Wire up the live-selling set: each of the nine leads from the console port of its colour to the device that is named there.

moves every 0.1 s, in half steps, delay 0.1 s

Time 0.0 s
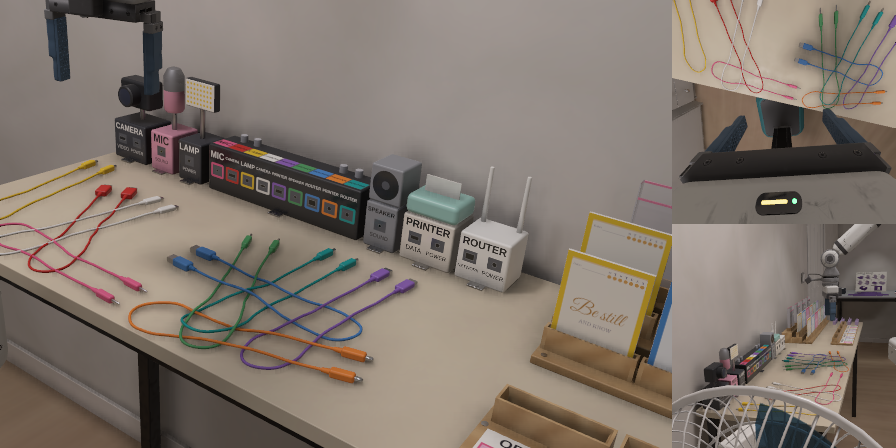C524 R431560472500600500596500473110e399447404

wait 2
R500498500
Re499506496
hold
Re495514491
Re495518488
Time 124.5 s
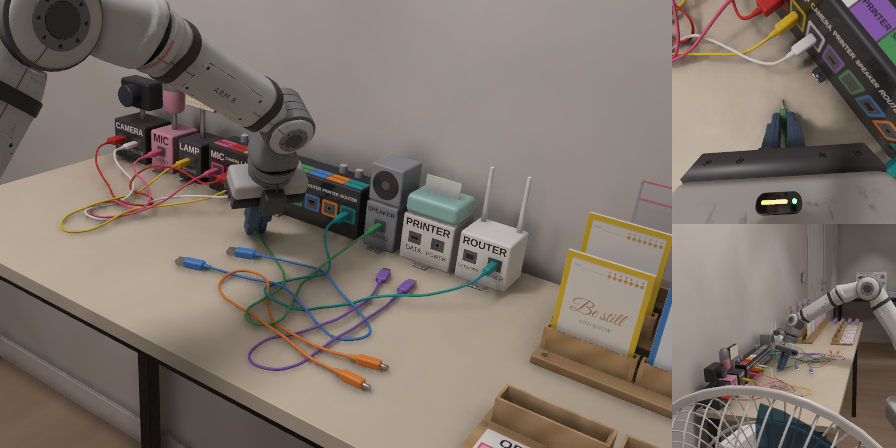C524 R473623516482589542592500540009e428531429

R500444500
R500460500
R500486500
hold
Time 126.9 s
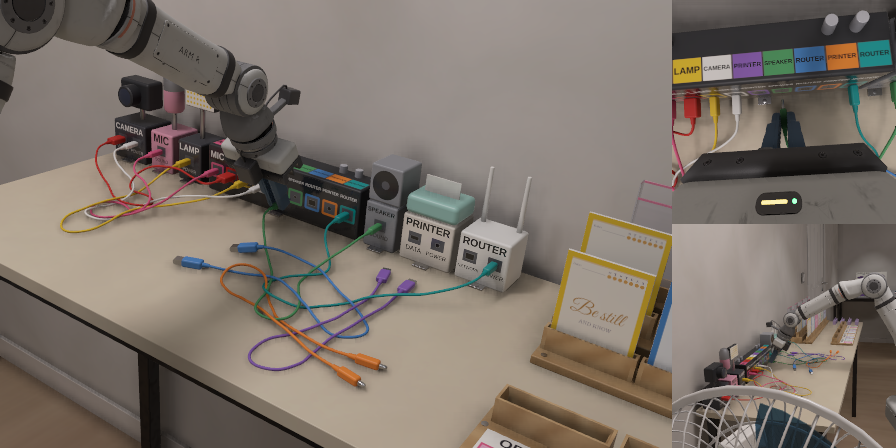C524 R482617523526588539583500444009e419528430

hold
R501500501
R504500504
R507500507
R508500509
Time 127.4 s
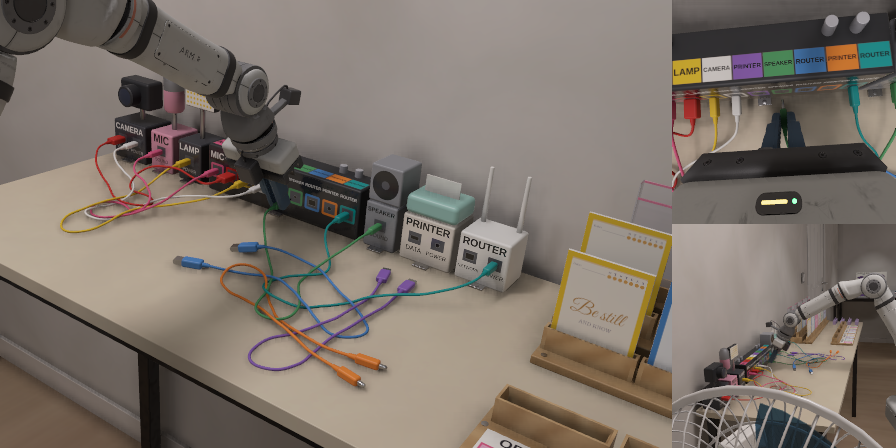C524 R483617524526588539583500444009e420529430

R506500510
R506500510
R506500510
R505500509
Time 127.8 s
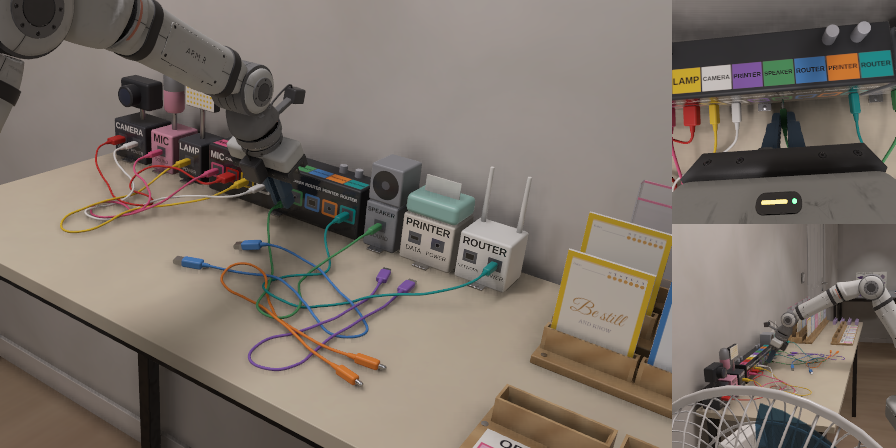C524 R484617526526588539583500444009e421530432

R506502510
R508502512
R509502513
R509502513
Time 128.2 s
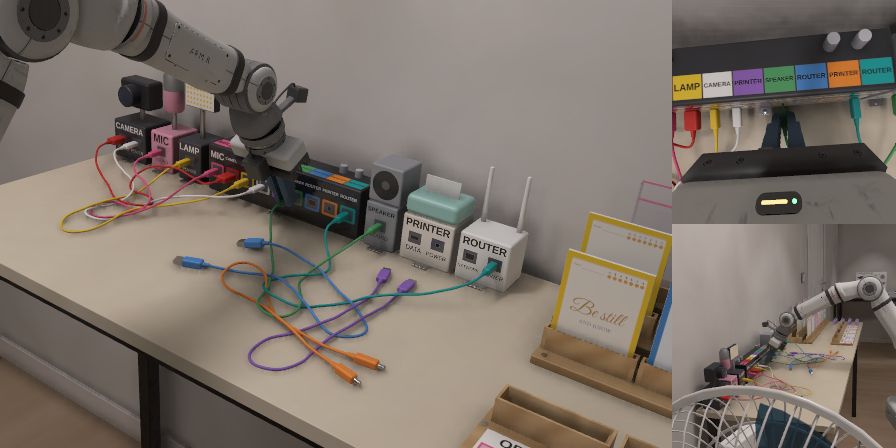C524 R485617528526588539583500444009e422531434

R512502516
R513502518
R514502519
R513502518
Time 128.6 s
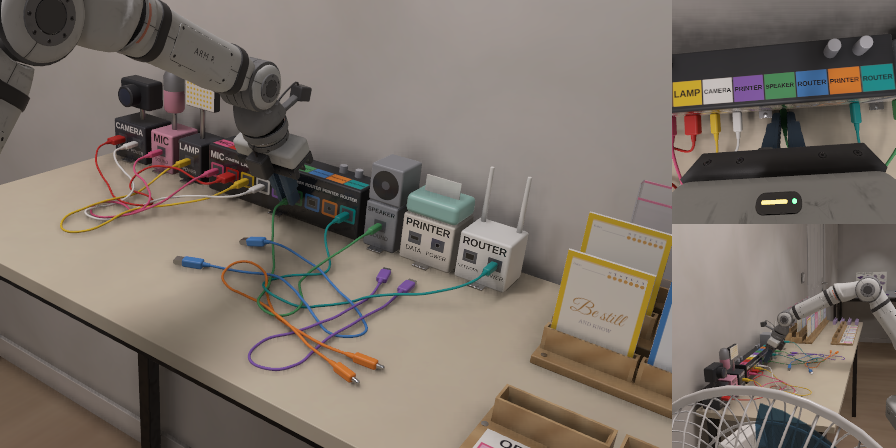C524 R486617529525589538583500444009e423532435

hold
R512502516
R509502513
R508502509
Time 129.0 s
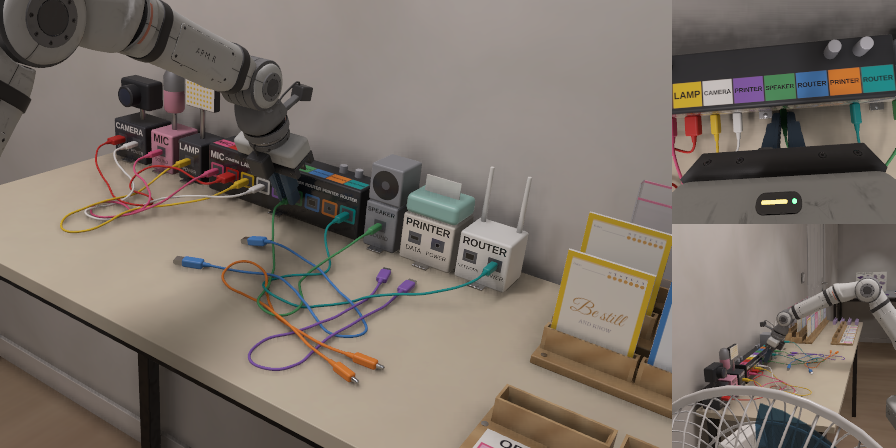C524 R486617529525589537583500444009e423532435

R504502504
R501502501
R499502499
hold
